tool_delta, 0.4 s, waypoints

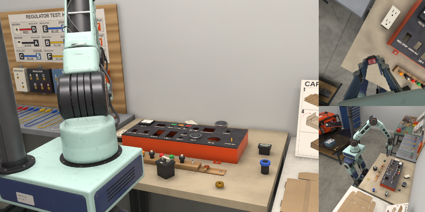R -249 456 1251, 0 100 0, 93 0 38, 32. Base. Camera 560, -2 28 96, 100 6 0

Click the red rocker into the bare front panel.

R532604485500501437488 B500500500
